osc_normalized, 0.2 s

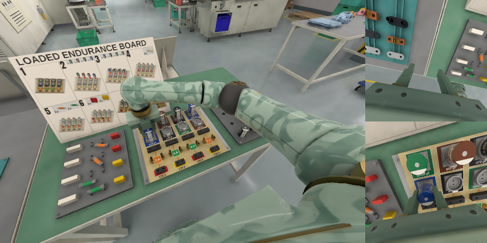R 496 -28 44, -1 0 -100, 1 -100 0, 34. L 415 435 164, 0 0 -100, 1 -100 0, 58. Base. Head -23 50. Camera 144 -30 494, 60 -25 -76, -39 -92 0

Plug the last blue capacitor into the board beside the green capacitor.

[-0.002, -0.005, 0.000, 0.000, 0.000, 0.000, 0.11, 0.000, 0.000, 0.000, 0.000, 0.000, 0.000, -0.05, 0.000, 0.000, 0.000, 0.000, 0.000]
